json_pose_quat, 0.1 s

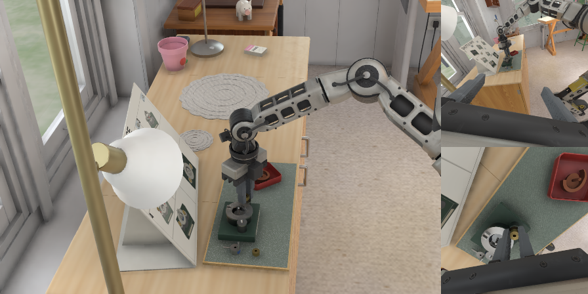R 523 -395 71, 1 1 -100, -67 -74 -1, 16. L 425 202 253, 5 -96 -27, -90 7 -44, 110. Base. Camera 487 714 1015, 7 -81 -58, -100 -4 -5
{"right": {"position": [0.523, -0.395, 0.071], "rotation": [0.003, -0.932, 0.361, -0.002], "gripper": 0.016}, "left": {"position": [0.425, 0.202, 0.253], "rotation": [0.302, 0.435, -0.667, 0.524], "gripper": 0.110}, "base": [0.000, 0.000, 0.000]}

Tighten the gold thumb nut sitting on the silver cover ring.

{"right": {"position": [0.522, -0.395, 0.072], "rotation": [0.003, -0.815, 0.580, 0.002], "gripper": 0.000}}
